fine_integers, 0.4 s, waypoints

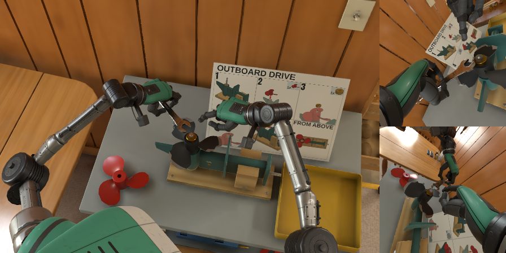R 586 6 271, 2 17 -99, 14 98 17, 0, tips 33 78 95, 29 110 121, 6 40 64, -10 38 59, -22 37 55. L 606 189 229, 17 -12 -98, -83 52 -21, 5, tips 18 -32 107, 18 -59 109, 6 -45 63, -10 -43 56, -22 -42 51. Base. Camera -72 -208 1417, 47 22 -86, 42 -91 -1
58617,565,27063,2227,31156,2649,0,3290,7772,9474,2901,11023,12122,555,4036,6398,-956,3763,5883,-2187,3735,5456,60636,18884,22859,-14653,26554,-2916,467,1824,-3224,10669,1809,-5930,10913,648,-4452,6283,-980,-4304,5584,-2225,-4210,5063,0,0,0

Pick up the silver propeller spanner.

58700,644,26999,2228,31156,2650,0,3205,7848,9492,2906,11017,12126,562,4064,6344,-959,3768,5876,-2116,3730,5498,60242,18115,22453,-14172,27000,-2965,83,1788,-3778,10360,1976,-5022,10357,644,-4438,6349,-993,-4333,5635,-2199,-4211,5058,5,5,-8
